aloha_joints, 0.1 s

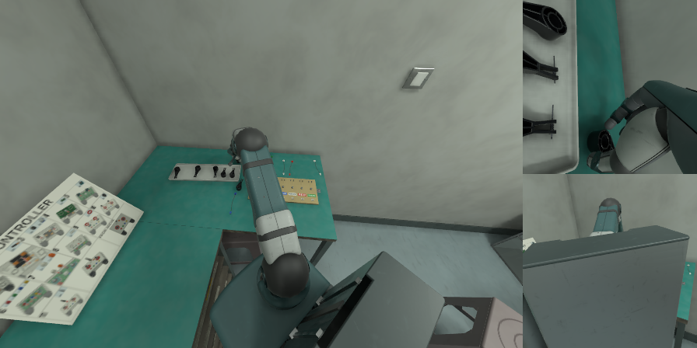R joints 23 56 77 4 -33, 719 -280 23, 2 -36 -93, 100 5 0, 22, tips 15 21 125, 15 73 126, 7 43 74. Torso joints 618. Base. Head -40 47. Camera 2 122 750, 53 -44 -73, -64 -77 0
[0.394, 0.982, 1.346, 0.077, -0.573, 0.23, 0.015, 0.021, 0.125, 0.015, 0.073, 0.126, 0.007, 0.043, 0.074, 0.618, 0.000, 0.000, 0.000, -0.690, 0.815]

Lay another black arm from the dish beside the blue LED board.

[0.390, 0.932, 1.358, 0.115, -0.571, 0.24, 0.015, 0.020, 0.125, 0.015, 0.073, 0.126, 0.007, 0.043, 0.074, 0.618, 0.000, 0.000, 0.000, -0.690, 0.815]
